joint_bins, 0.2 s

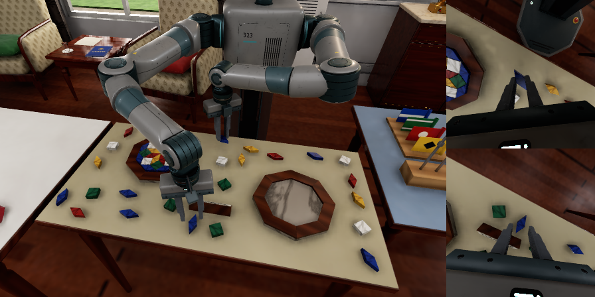R joints 89 33 -95 77 -90 84 -144, 714 -237 59, 0 0 -100, 15 -99 0, 41. L joints 93 -7 -98 112 -91 81 -35, 364 -152 65, 0 0 -100, -44 90 0, 23. Torso joints 647. Base. Camera 1112 -145 695, -73 0 -68, -1 100 1

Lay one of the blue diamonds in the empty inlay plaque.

128 128 128 128 128 128 128 81 130 141 129 129 130 129 145 1 128 128 128 128
